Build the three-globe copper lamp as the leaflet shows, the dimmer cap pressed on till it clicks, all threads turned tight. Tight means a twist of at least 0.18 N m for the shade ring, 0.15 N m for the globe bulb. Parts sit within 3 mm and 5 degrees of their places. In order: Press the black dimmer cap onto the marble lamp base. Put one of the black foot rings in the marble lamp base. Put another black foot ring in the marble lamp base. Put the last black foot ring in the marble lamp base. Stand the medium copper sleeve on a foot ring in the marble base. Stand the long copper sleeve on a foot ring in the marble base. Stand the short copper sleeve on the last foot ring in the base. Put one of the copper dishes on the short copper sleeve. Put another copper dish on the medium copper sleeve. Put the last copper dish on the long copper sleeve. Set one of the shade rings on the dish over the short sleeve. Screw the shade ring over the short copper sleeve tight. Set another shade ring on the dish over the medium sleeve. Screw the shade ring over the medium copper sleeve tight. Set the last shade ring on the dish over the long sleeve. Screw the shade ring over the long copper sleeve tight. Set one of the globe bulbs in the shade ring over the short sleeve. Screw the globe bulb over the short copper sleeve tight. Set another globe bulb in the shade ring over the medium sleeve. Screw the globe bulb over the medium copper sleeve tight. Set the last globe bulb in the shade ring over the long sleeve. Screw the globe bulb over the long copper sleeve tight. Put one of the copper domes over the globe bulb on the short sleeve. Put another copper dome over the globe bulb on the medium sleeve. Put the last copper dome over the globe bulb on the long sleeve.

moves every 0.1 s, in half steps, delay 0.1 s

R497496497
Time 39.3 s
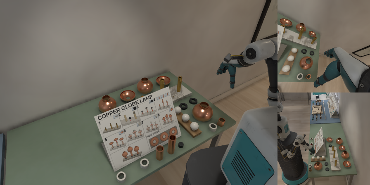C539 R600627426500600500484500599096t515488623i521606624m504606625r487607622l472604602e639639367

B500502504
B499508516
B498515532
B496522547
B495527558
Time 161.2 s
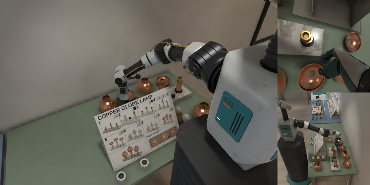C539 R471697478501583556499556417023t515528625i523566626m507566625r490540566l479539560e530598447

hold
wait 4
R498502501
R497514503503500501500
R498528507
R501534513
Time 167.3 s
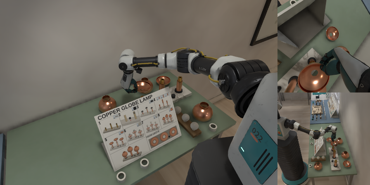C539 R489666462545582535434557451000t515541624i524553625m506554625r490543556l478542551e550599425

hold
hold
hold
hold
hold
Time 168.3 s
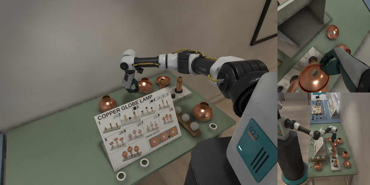C539 R489668463546582533432557453000t515541624i524553625m506554625r490543556l478542551e551600423

R476532473500522500500
R482532478500516500500
R493524487
R502510496
R503502498
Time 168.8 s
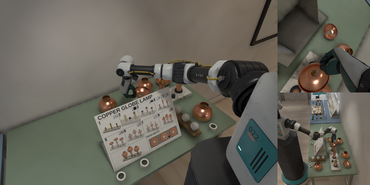C539 R485675459550583527427556461000t516541624i524554625m506554625r490543556l478542551e546610417

hold
hold
hold
R502504496508500487500
R501512494512500476500
R497518490
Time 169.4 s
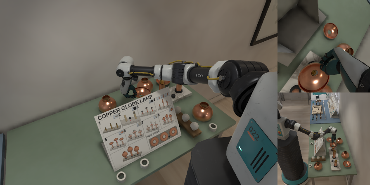C539 R486676460551581528429559462000t516541624i524554625m506554625r490543556l478542551e544612416

R500518493506500491500
R506518498
R510518500
R507516500
R506516498500500500500
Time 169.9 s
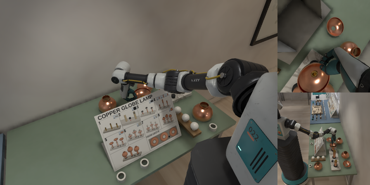C539 R486681459558575532434566464000t516541624i524554625m506554625r490543556l478542551e536617409

R502516496
R502516496
R501510494
hold
hold
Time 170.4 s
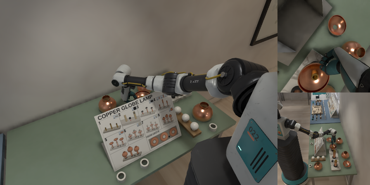C539 R486686459559575531434566464000t516541624i524554625m506554625r490543556l478542551e534619407

R503494498
hold
Rt501505498i499496498m500498499
Rt500501500i500499500m500499500
Rt500498500i500502500m500502500
Rt500496500i500504500m500504500
Rt500489500i501511500m500511500r500499502l500499501
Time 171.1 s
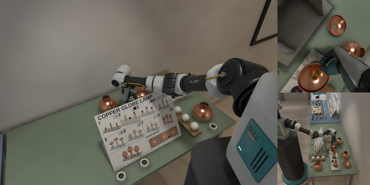C539 R486686460558575531434566464000t515540624i524555625m506555625r490543556l478542551e534619407

Rt500485500i500514500m500514500r500497504l501498505
Ri500510500m500510500r500499505l501499504
Ri499505500r500499503l501498504
Rr500500502l501499504
Rr500500502l500500504
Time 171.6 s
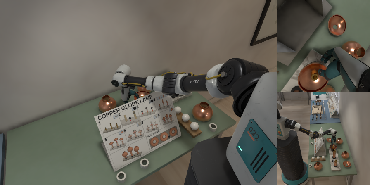C539 R486686460558575531434566464029t515525624i524569625m507569625r490541561l478540555e534619407

R502494496r500500502
R501494494r500500502l500500502
R499492496r500500502
R498490494r500500502
R496488495r500500502
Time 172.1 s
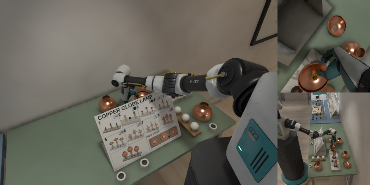C539 R486686459558575531434566464030t515524624i524569625m507569625r490541564l478539560e534619407

R497484492
R498478494r500499501
R501474494
R502466496t500502500
R503454498t500506499i500498500m500498500r500500499l501500499
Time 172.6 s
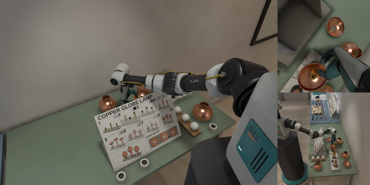C539 R485682459558575531434566464030t515524624i524569625m507569625r490540566l478539560e534618407

R504452499498508501500t500501500i500500501m500500501r500501500l501500500
R508460504498518504500t500504500i500498500m500498500r500500499l500500499
R513466508496530505500t500500501i500499500m500499500r500500501l500501500
R521462515497538507500t500505499i500497499m500497499r500500499l500500499
R523460518497536507500t500501500i500498500m500499500r500500501l500500501
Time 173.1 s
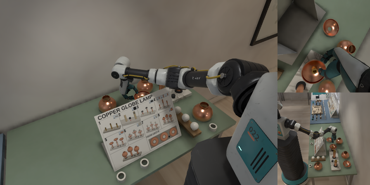C539 R486674459560576525430565471024t515528624i524568625m507568625r490540565l479539559e539614413

R522468516499526506500t500498500i500499500
R517478510500514503500
hold
R503494498500502500500
hold
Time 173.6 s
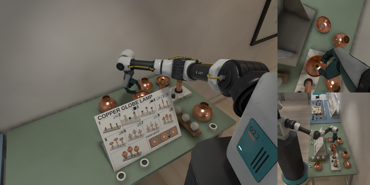C539 R490668463561579512423562484024t515527624i524566625m507567625r490540566l478539560e545606419

hold
B500500501
B502499508
B507496522
B512493538
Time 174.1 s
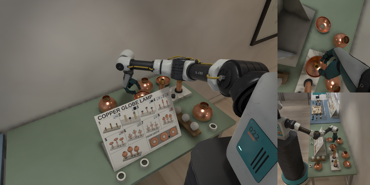C539 R488668462560579512423562484024t515527624i524566625m507567625r490540566l478539560e543607419

R493498497500500500500 B515491552
R493500497 B518489562
B521488570
B522488572
B521489570
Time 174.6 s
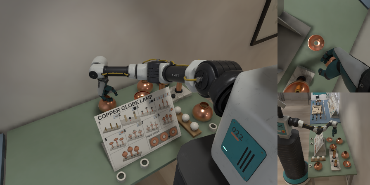C539 R450668446557579523427561469024t515527624i524566625m507567625r490540566l478539560e513607414

B519490564
B516491555
B512493542
B508495527
B504498511
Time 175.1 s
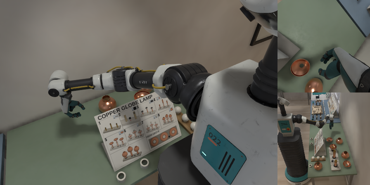C539 R411668419550579536436562454024t515527624i524566625m507567625r490540566l478539560e480606403

hold
hold
hold
hold
hold
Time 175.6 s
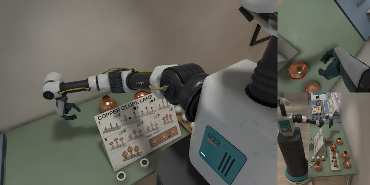C539 R408668417549579536437561453024t515527624i524566625m507567625r490540566l478539560e477606401

R508504501500506500500
R517512505500514500500
R529528515498528502500
R541544525499540504500
R554564537499556506500
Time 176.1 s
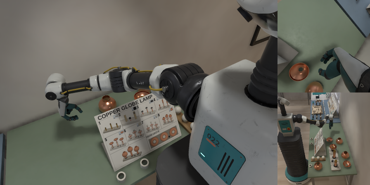C539 R411671418552579531433561459024t515527624i524566625m507567625r490540566l478539560e479606403

R561574544499564506500
R561576544499562506500
R554568539499554506500
R542552527501540504500
R530538517500526502500
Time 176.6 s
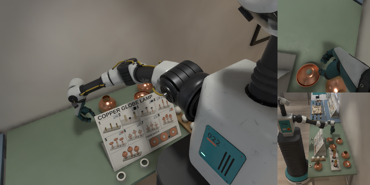C539 R424689427557582503418557495024t515527624i524566625m507567625r490540566l478539560e488602411

R515526505500512502500
R508518499
R503510495
hold
hold
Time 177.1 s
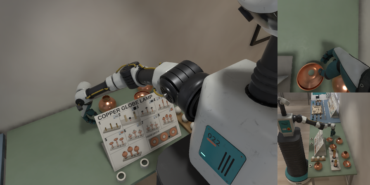C539 R427697429556583496418556505024t515527624i524566625m507567625r490540566l478539560e490607410

hold
hold
hold
R501494496
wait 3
R507504495
